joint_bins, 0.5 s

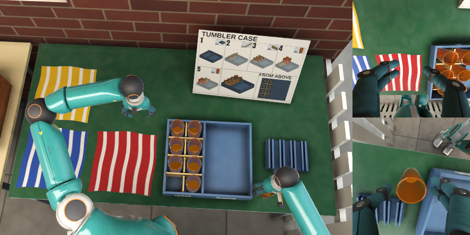R joints 80 78 -56 110 90 -89 -76, 470 -290 81, 0 0 -100, -59 81 1, 79, tips 0 -49 145, 12 47 147, -12 47 147. L joints 102 78 -63 108 -78 97 -15, 473 258 198, 0 1 -100, 35 -94 -1, 50, tips 0 34 146, 12 -33 146, -12 -33 146. Torso joints 425. Base. Camera 129 -93 1461, 29 17 -94, 47 -88 -1

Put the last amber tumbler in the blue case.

128 128 128 128 128 128 128 97 128 141 128 128 115 128 128 115 128 128 128 128 128 128 128 128 101 128 128 128 128 128 128 128 128 128 128 128 128 128
